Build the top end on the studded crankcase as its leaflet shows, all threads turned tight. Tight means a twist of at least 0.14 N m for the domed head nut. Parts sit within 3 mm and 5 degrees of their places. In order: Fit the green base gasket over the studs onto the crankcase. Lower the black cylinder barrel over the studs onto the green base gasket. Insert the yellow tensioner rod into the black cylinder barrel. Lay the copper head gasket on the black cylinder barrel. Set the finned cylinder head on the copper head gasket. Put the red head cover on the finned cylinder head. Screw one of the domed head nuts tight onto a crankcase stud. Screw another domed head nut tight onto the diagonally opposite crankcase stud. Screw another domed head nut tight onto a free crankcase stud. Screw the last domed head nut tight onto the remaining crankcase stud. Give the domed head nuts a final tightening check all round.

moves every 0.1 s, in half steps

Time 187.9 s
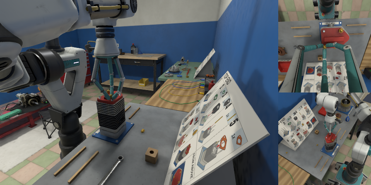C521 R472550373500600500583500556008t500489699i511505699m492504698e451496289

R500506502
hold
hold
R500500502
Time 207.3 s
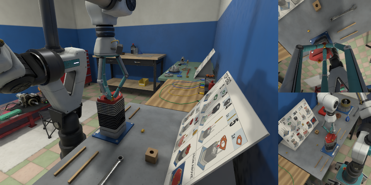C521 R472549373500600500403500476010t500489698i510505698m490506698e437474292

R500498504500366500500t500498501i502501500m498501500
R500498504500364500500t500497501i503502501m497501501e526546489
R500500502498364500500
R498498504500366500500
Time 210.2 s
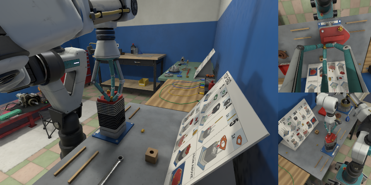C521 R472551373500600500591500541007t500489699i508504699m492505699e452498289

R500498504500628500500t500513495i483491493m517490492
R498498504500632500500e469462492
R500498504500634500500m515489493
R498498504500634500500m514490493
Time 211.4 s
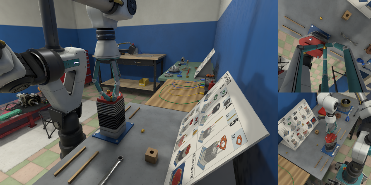C521 R472552373500600500450500413007t500490698i510503699m493506699e438475292

R500498502500634498500
R498498504500634498500
R498498504500632500500e466458516
R500496504500632500500
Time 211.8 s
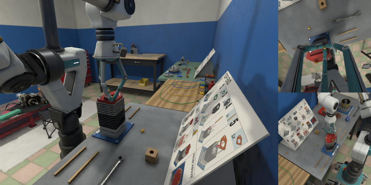C521 R472552373500600500405500470002t500492698i507502699m494504699e432467294

R500496504500634500500
R500498504500634500500e465454524
R500498502500634500500e474468517
R500498502498632500500e483480510
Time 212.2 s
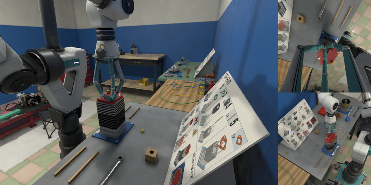C521 R472552373500600500414500551002t500492698i507503699m494505699e427458299

R500498502500620500500t500509497i483493492m516490492e494500497
R500498502500600500500e497506494
R498496502500564500500
hold
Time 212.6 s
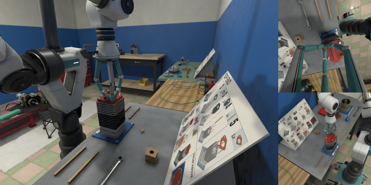C521 R472552373500600500472500596003t500492698i507503699m494505699e426458300

hold
hold
hold
R500492504500472500500t500504499i492496497m508495497
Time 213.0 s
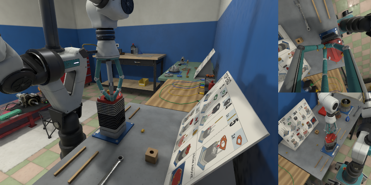C521 R472551373500600500475500597003t500492698i507503698m494505699e426457300

R500488504500440500500t500499500i501500500m500500501
R500486502500406500500t500499500i501501500m499501500
R500486502500384500500t500498500i502501500m498502500
R498490502500372500500t500498500i502501500m499502499
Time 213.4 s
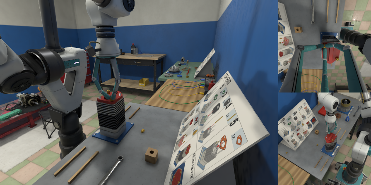C521 R472550373500600500431500572008t500490698i509505699m491506700e430463296

R500496504500368500500t500497500i503501500m498501500e529548475
R500498504500366500500i502501500
R498498504498364500500i503502500m497501500
R498498502498364498500t500499501m497501500e525546481
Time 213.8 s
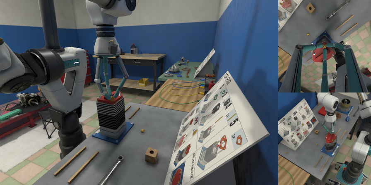C521 R472549373500600500400500496013t500487698i512506699m489507699e436472292

R500498502500366500500t500498501
R500498504500366500500e522546483
R500500504500366500500
R500500504500366500500e522546487
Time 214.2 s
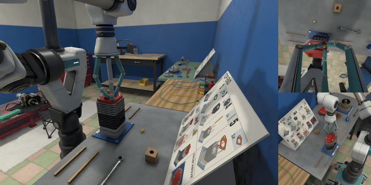C521 R472549373500600500437500422017t500485699i513507699m487508699e441480290

R498498504500366500500i500501500
R498498504500366500500
R498498502500366500500e519544492
R500498502498366500500
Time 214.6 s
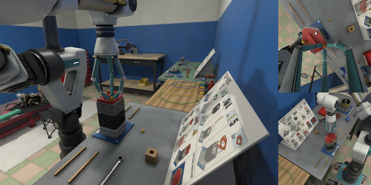C521 R472549373500600500516500401017t500485699i513508699m487508699e446488289

R500498502498364500500
R500498504500364500500e523548497
R500500504500366500500
R498498504500366500500e512530497
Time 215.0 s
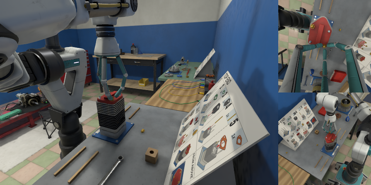C521 R472549373500600500585500448017t500485699i513508699m487508699e451495289

R498500504498366500500e502516496
R500502502498366500500e497506496
R500504502500368500500e493504493
R498508504500380500500
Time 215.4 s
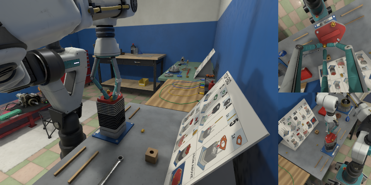C521 R472550373500600500596500529017t500485699i513508699m487508699e452497289

R498512504500398500500
R500508502500434500500
hold
R498498504498492500500
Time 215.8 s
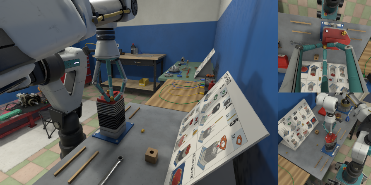C521 R472551373500600501572499569017t500485699i513508699m487508699e453501289

hold
hold
hold
hold
R500498504500504500500t500504500i496498500m504497500
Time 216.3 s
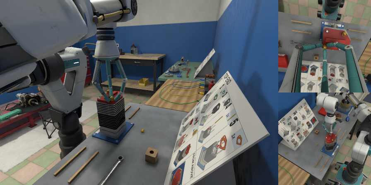C521 R472551373500600500572500570017t500485699i513508699m487508699e454501290

R500498504500512500500
R500498502500532500500t500504500e485488492
R498498502500556500500t500501499
R498498502500584500500t500505498i494496497m506496497
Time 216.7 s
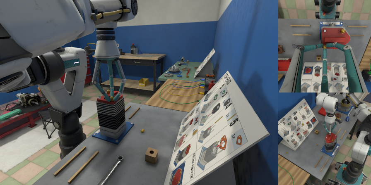C521 R472551373500600500580500560012t500488700i511506700m490507700e452499289

R498500504500606500500t500509497i488493495m511492495e477474491
R500498504500618500500i488494495
R498498504500622500500t500508497e471464492
R498496504500622500500t500508497i488495496m511493495
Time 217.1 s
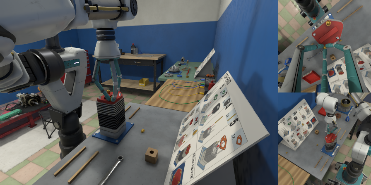C521 R472552373500600500599500489007t500490699i509505698m492505699e449493289

R498496504500622500500t500510496i486494494m513492494
R500498504500624500500t500506498i490494496m510494496e472466497
R500498504500622498500t500505499i492495497m508494497
R500498504500610498500
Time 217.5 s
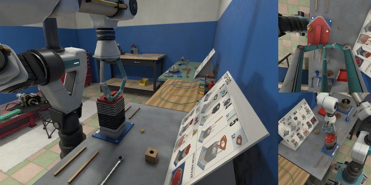C521 R472551373500600500563500422005t500491698i508504698m493505698e445486289

R500498504500592500500t500507497i489495495m511493495e476474497
R500498502500560500500
Rt500509497i488494495
Ri487494495m513492494
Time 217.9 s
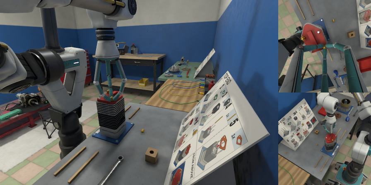C521 R472551373500600500525500403007t500490698i509505698m492505699e442482290

Rt500510497
hold
R500498504500496500500t500508497i490495496m510494496
R500494504500474500500t500503499i496498499m503498499
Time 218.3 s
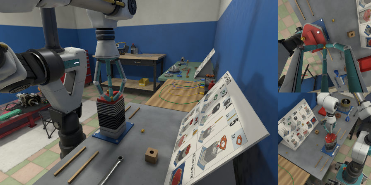C521 R472551373500600500525500403008t500489699i510505698m492505699e442482290

R500488504500446500500t500499500i501500500m499500500
R500486504500414500500t500498500i501500500m499501500e511526493
R498486502500392500500t500498500i502500500m499501500e513532494
R498492502500380500500e515538492
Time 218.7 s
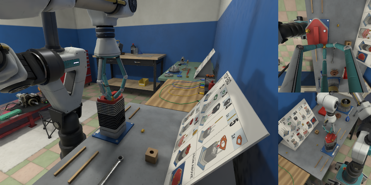C521 R472550373500600500566500425012t500487699i511506699m490506699e445485289

R500496502500376500500m499501500e519542494
R500498504500376500500t500499500i501501500m498501500
R498498504498376500500t500498500m498501500
R498502504498374500500i501502500e523544497
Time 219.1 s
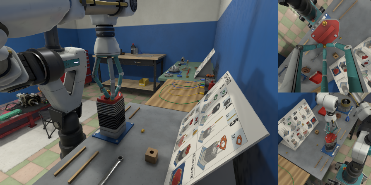C521 R472549373500600501599500484014t500486699i512506699m488507699e449493289

R500506504498376500500t500499501
R500510504500388500500e514540498
R500510502500406500500
R498508502500440500500
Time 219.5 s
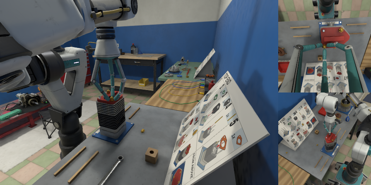C521 R472551373500600500580500560017t500485700i513508699m487507699e453500290

hold
hold
hold
hold
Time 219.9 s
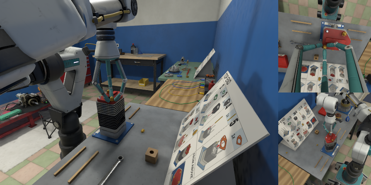C521 R472552373500600500572500570017t500485700i513508699m487507699e453501289

R500498504
hold
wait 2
R500498504500486500500t500503500i499499501m502499500
R500498504500476500500t500505500i497498501m504498500
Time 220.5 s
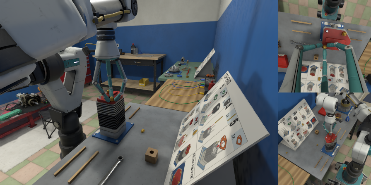C521 R472552373500600500572500570017t500485700i513508699m487507699e454501290

R500498504500482500500t500504500
R500500502498500500500t500505498i494496498m506497498
R500500504498532500500t500515494i482490492m517490492
R501500504500562500500t500520492i475486488m524486488e485484492
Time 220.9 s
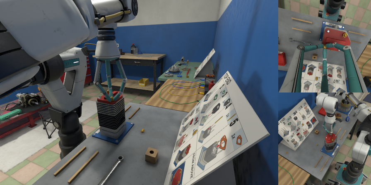C521 R472552373500600500567500575007t500490699i509505699m492505699e454502290

R503498504500594500500t500517494i480489491m519488491
R504498502500618500500e475466491
R504496502500630500500t500515495i483491493m516490493
R502496502500634498500t500512496i486493494m513493495e467462490
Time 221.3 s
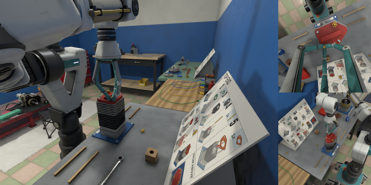C521 R473552373499600500597501523001t500492698i507503698m495503697e451496289

R502498500500636498500t500510497i490495496m510495497
R502498500500636498500t500508498i493497498m507497498e466462494
R500498498500636500500t500506498i495498498m505498498
R500498498500634500500t500505499i497500500m502498499e463460493
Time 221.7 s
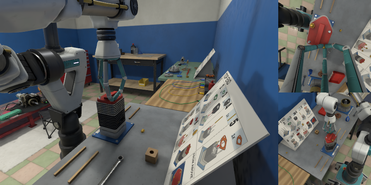C521 R473552372500600500575500434003t500490699i506503698m495504698e446488289

R498500498500622500500t500504499i499500500m500498500
R498500498500608498500t500504499i499500500m500499500
R498500498500594498500t500504499
R498500498500586500500i499500500e474478497
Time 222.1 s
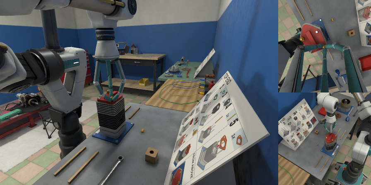C521 R472551372500600500521500402005t500489700i507504699m494504699e442483289

R498500500500582500500t500504499m499500500
R498500500498580500500i501499500
R498502502498578500500t500504499
R498502502498578500500e480476502
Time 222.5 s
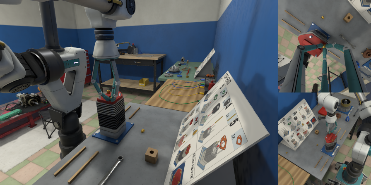C521 R471551372500600500464500407007t500488700i509505699m493504699e439478290

R500502500500580498500t500503499i499499500
R502502500500580498500t500503499
R504502500500580500500
R506502499498580500500e481474508
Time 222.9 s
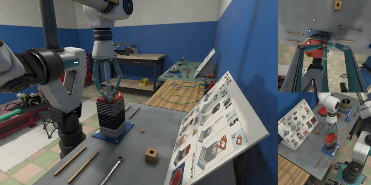C521 R470551373500600501424500435007t500489700i510506700m495505698e436473291

R506502497498580500500t500502499m497499501
R507500495498580500500
R507502495498582500500
R507502493498578500500t500501500i497500500m492498502e482472512
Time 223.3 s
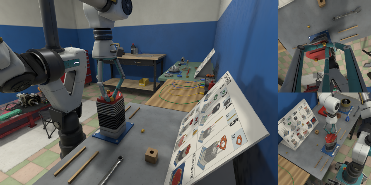C521 R470551375500600501402500478012t500489699i514505700m503511697e433468293

R507502491498554500500m486494503
Rm485499505
R499504488498510502500m484499505
Ri498498499m488501504
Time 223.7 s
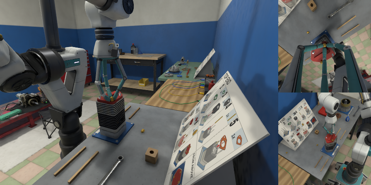C521 R471551374500600501400500502008t500489700i511507700m493503698e431466294

Rm489502503
R497504494498500500500t500498500i500500499m492506502
R499502494t500496500i502501500m491509502
R502500496m491509501
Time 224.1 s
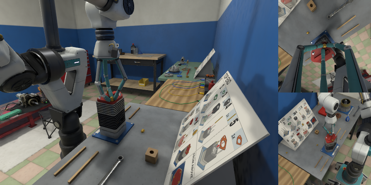C521 R472551374500600501400500502014t500487700i512507700m486501700e431466295

R502496496m492510501
R502492498500494500500i501500500m495510501
R500486502500472500500m498509501
R497484506498444500500m500509501
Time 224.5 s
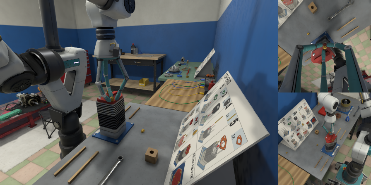C521 R473551372500600500400500501020t500485700i513508700m482505700e432466294

R497490506498410500500m502506501e518530486
R498496504498388500500m502504501e522538485
R500498502500376502500m503501501
R498500502500372502500m502499500e525548479
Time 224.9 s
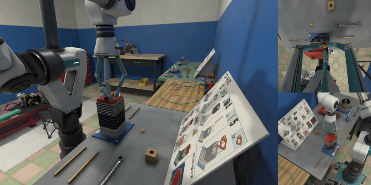C521 R472549373500600500415500447019t500485700i513508700m485510700e436472293

R500504502500372500500m501497500
R498506504500374500500
R498510504500384500500e522544487
R500510504500402500500
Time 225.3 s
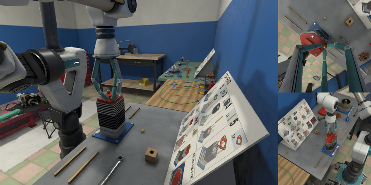C521 R472550373500600500480500402018t500485700i513508700m486508700e441480290

R500506504500438500500
hold
hold
hold
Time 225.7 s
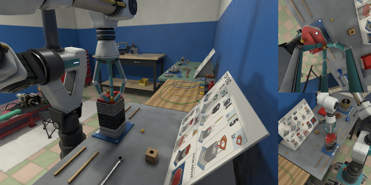C521 R472551373500600500515500401018t500485700i513508700m486508700e443483290

hold
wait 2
R498500502500494500500t500502499i498499499m502499499
R498500502500490500500t500514495i484491493m517490493
R498500502500490500500t500503500i498499500m503499500
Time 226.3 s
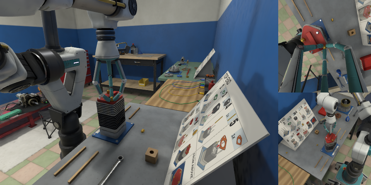C521 R472552373500600500519500402009t500489698i510505698m491505698e443483290

R500500502500498498500t500509497i488493496m512493496
R500498500498510500500t500525489i468481483m531483484
R498498498498524500500t500539479i453473468m547473467
R498498498500542500500t500531485i462479476m538478476
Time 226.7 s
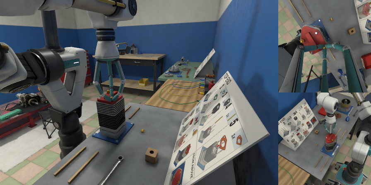C521 R472552373500600500514500401002t500492697i507503698m494503698e443483290

R499498496500556500500t500527488i466482481m533481481e477486493
R497498494500562500500t500524489i469483483m530482483
R497498494498562500500t500523490i470486484m527483485
R497498496498562500500t500523490i469489485m524483486
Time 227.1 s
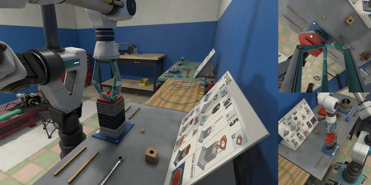C521 R472552372500600500479500402004t500490698i510500698m496504697e440480289

R498498498500558500500t500525490i466490484m524482486
R498498498500540500500t500528488i464490482m526480484
Rt500530487i461489480m528478482
R499498496498508500500
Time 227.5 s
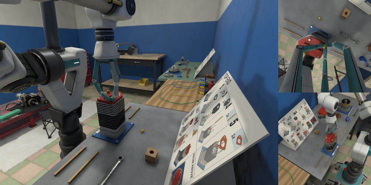C521 R472552372500600501454501411006t500489698i511500698m495505698e438478290

Ri459489480m528477482
Rt500531486i458489479m528476481
R499498496498504500500i458489478m529475481
R497498496500518500500e488492499
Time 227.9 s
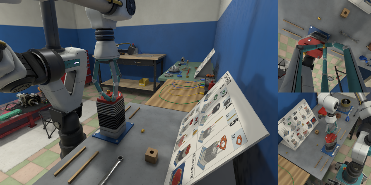C521 R472552372500600500452500413006t500488698i510501698m494504698e438478290

R496498498500534500500t501533485i457488477m530474479
R496498498498546500500t501534484i456488476m531473478
R496498498498546500500t501534484
R496498498498534500500t501534484i455488476m531472478
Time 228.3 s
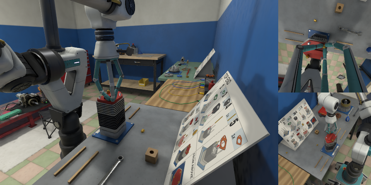C521 R472552373500600500431500428006t500488698i510501698m494504698e436475290

hold
hold
hold
R494498499500520500500
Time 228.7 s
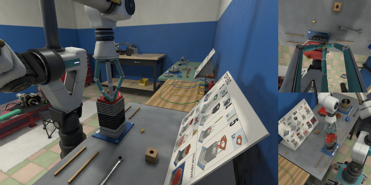C521 R472552372500600500427501431004t500489698i507503698m493502698e436475290

R494498499500540500500i460487478
R494498501500552500500e485480508
R494498503498552502500t501531486i468481480m533478479
R490500497498536502500t500527489i493484493m532498486
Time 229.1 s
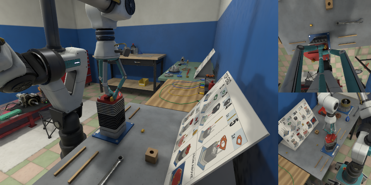C521 R472552373500600500410500455016t500493696i478501686m495486693e434471292

Rt500496504i529507513m494516507
Ri529507513
R491500495498502502500i526506510
Ri517503505m500510501
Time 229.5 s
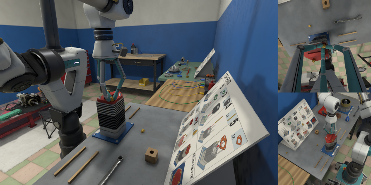C521 R471551373501600500409501460009t500487700i506507699m490498699e433471292

Ri507498501m501508500
Ri502498500m500506500
R498498502500500500500
Ri499499500
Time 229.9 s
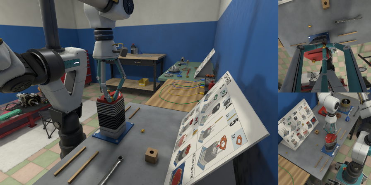C521 R471552373501600501408501460008t500488700i510506700m493503699e433471292

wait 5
R498498502
hold
hold
Rt500496500i504502500m493505501
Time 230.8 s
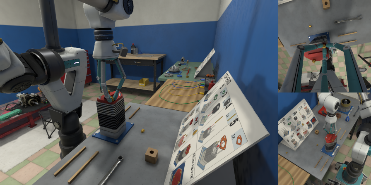C521 R471552373501600501409501459008t500488700i510506700m493503699e434471292

hold
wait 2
Rt500499500m494504501
R496496503
hold
